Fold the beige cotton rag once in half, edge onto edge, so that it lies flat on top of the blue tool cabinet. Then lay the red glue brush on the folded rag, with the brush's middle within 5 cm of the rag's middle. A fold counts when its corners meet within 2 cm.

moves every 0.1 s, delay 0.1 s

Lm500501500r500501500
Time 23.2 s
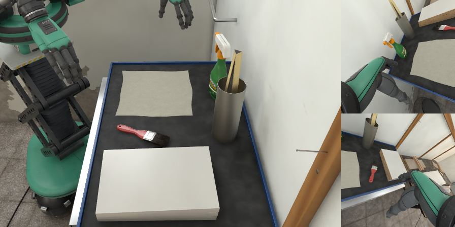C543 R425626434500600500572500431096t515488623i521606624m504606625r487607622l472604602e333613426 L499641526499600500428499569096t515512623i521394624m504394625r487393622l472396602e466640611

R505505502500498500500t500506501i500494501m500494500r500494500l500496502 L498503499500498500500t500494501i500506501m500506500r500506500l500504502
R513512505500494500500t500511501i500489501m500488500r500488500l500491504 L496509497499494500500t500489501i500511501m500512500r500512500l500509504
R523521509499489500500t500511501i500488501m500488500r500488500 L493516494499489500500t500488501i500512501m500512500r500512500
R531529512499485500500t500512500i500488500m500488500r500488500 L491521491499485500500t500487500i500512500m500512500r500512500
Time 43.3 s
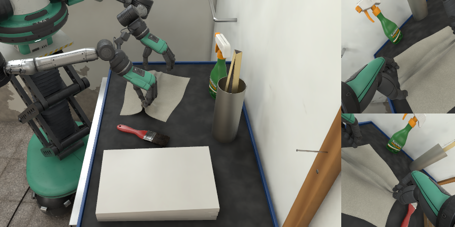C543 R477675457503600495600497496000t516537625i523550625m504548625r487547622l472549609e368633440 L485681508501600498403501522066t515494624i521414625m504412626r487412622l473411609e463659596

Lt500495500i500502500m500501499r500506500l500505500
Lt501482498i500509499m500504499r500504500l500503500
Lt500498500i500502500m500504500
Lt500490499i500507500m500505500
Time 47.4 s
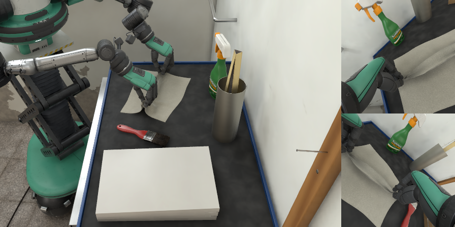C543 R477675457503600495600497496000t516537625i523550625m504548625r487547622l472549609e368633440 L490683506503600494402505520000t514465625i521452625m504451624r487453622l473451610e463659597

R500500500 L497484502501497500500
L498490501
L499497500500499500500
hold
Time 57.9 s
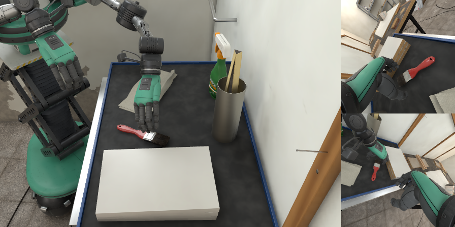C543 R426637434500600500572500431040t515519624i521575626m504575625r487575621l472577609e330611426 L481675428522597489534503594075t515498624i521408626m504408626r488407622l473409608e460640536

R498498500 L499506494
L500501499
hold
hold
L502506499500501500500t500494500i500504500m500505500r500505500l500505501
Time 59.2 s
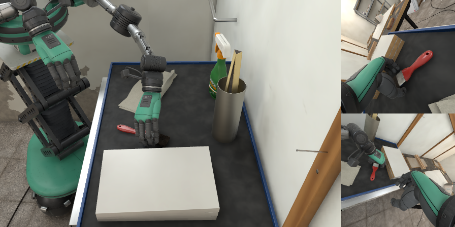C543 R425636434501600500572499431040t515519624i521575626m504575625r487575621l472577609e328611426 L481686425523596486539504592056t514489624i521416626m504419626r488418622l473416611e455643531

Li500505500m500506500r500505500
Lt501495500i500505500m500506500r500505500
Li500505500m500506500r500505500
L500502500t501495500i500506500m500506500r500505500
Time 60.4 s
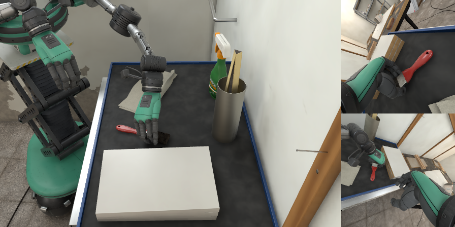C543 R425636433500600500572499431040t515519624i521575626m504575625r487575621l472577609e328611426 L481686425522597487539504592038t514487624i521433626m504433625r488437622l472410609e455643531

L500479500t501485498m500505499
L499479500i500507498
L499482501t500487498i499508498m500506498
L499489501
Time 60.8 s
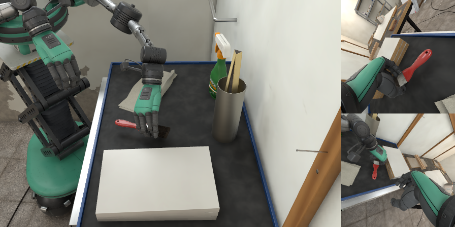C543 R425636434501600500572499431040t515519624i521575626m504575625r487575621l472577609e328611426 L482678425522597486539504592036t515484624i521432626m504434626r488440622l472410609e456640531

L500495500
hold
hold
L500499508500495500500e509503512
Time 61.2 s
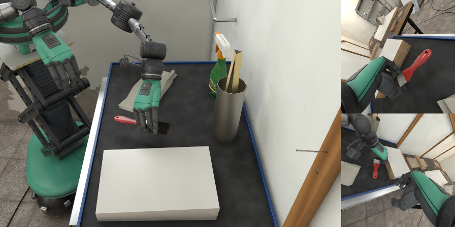C543 R425636433500600500572499431040t515519624i521575626m504575625r487575621l472577609e328611426 L482675425522597486539504592036t515484624i521432625m504434626r488440622l472410609e456639531

L500498517500490500500
L500497527500484500500t500486498
L499496534500480500500t500484498i500509498m501507498l500501500
L499496537500478501500t500483497
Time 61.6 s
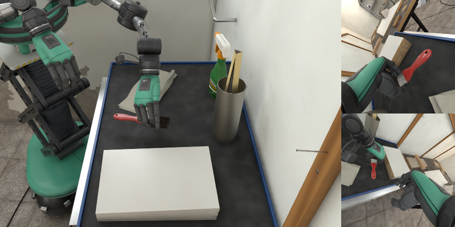C543 R425636433500600500572499431040t515519624i521575626m504575625r487575621l472577609e328611426 L482674432524596490526504597036t515484624i521432625m504434626r488440622l472410609e462642540

L499497537500477501500t500482497i500510498
L499498537500476500500l500502500
L500498537501476500500m500508497
L500499537501476501500
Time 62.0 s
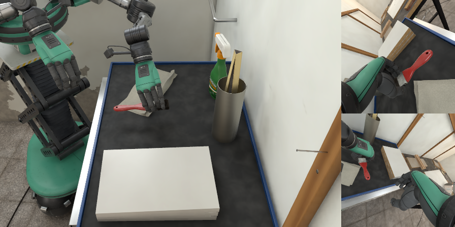C543 R425636433500600500572499431040t515519624i521575626m504575625r487575621l472577609e328611426 L482673448527596498491505600035t514484624i521432626m505434626r488440622l472411609e468646555

L501499537501476501500
L501500538501476500500t501482497l500501500
L501501537501477500500e503500518
L501502537501477501500e502500517
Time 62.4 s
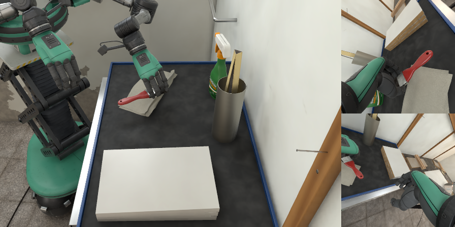C543 R425636433500600500572499431040t515519624i521575626m504575625r487575621l472577609e328611426 L482673465525596507457505590035t514484624i521433626m504434626r488440622l473413609e470648565

L501502537501476501500l500501500e501501515
L501503537501476500500
L501505534501478500500
L501510526501484501500
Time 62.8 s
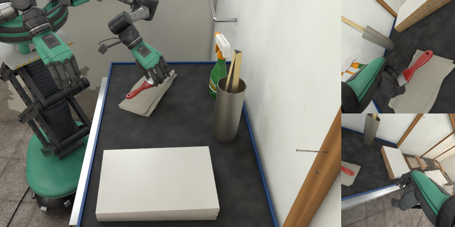C543 R425636434500600500572499431040t515519624i521575626m504575625r487575621l472577609e328611426 L482674481521597515429505570035t514484624i521433626m504434626r488440622l473415609e471648573

L501515517501489501500t502482497l500501500
L500517508501494500500t502484498i500508498
L500516502t501487498i500507498m500507497
L500515500m500506498l500501500
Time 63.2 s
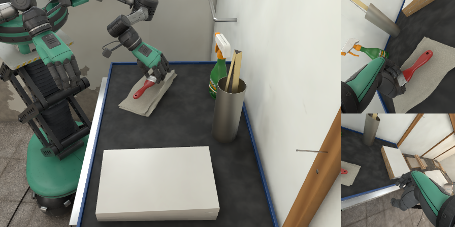C543 R425636434500600500572499431040t515519624i521575626m504575625r487575621l472577609e328611426 L482680489518597519417504556035t514484624i521433626m504434626r488440622l473416609e470651577

L500512500
L500507500i499506498
Lt502485498i499508498r499502500l500501500
hold
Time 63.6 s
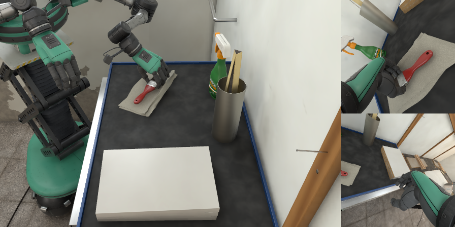C543 R425636433500600500572499431040t515519624i521575626m504575625r487575621l472577609e328611426 L482685489518596519417504556036t514484624i521433625m504434626r488440622l473417609e469652577

hold
Lt501487498i500506499m500504499r500498500
Lt500494500i500497500m500495500r500488501l500499500
Lt500503500i500488500m500486500r500483501l500497500
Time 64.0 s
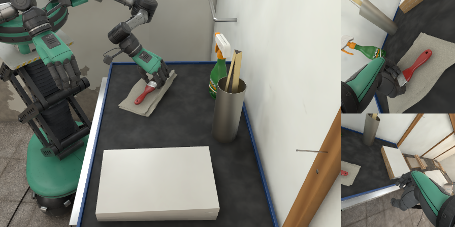C543 R425636433500600500572499431040t515519624i521575626m504575625r487575621l472577609e328611426 L482685489518596519417504556036t515484624i521432626m504434626r487441622l472418609e469653577

Lt500506500i500486500m500485500r500479500l500497500
Lt500508500i500487499m500487499
Lt500504500i500494500r500491499
Lm500498500
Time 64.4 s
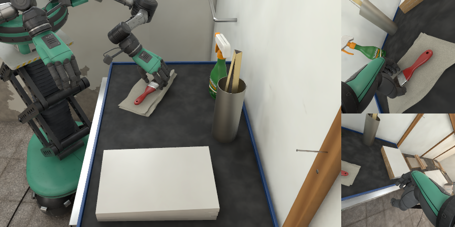C543 R425636433500600500572499431040t515519624i521575626m504575625r487575621l472577609e328611426 L482685489518596519417504556055t515489624i521418626m504419626r487419622l472414609e469653577

hold
Li500501500
hold
L500495501
L500485501
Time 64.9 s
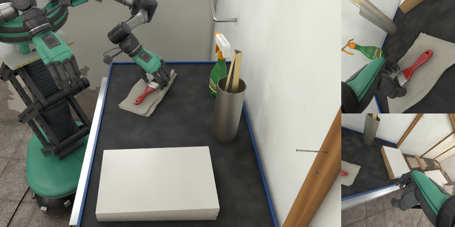C543 R425636433500600500572499431040t515519624i521575626m504575625r487575621l472577609e328611426 L482685489518596519417504556058t515490624i521417626m504417626r487416622l472414609e469653577

L499475501
L498467501e506487494
L495462503
L491460506
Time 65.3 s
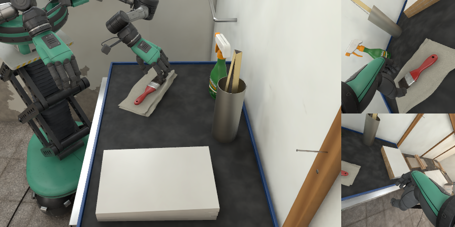C543 R425636433500600500572499431040t515519624i521575626m504575625r487575621l472577609e328611426 L481673490518597519417504556058t515490624i521417626m504417626r487416622l472414609e471649576

L487463508
L486469509e504487496
L490480507e504487499
L496492504
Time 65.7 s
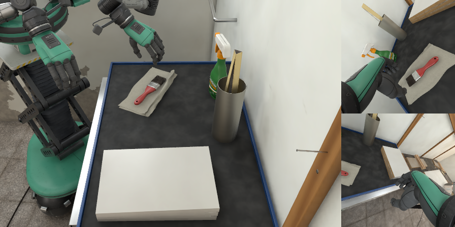C543 R425636434501600500572499431040t515519624i521575626m504575625r487575621l472577609e328611426 L476658493518597519417505556058t515490624i521417626m504417626r487416622l472414609e472644573

hold
L500500500
hold
hold
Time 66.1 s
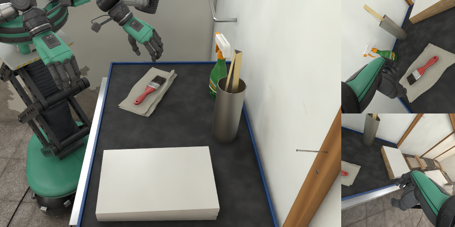C543 R425636433500600500572499431040t515519624i521575626m504575625r487575621l472577609e328611426 L476657494518597519417504556058t515490624i521417626m504417626r487416622l472414609e473642574

hold
hold
hold
hold
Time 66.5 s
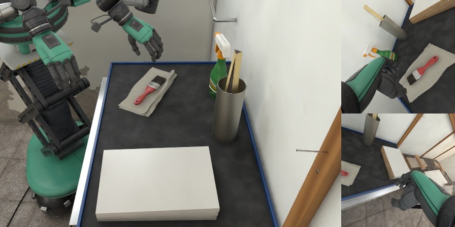C543 R425636434500600500572499431040t515519624i521575626m504575625r487575621l472577609e328611426 L476657494518597519417504556058t515490624i521417626m504417626r487416622l472414609e473642574

done
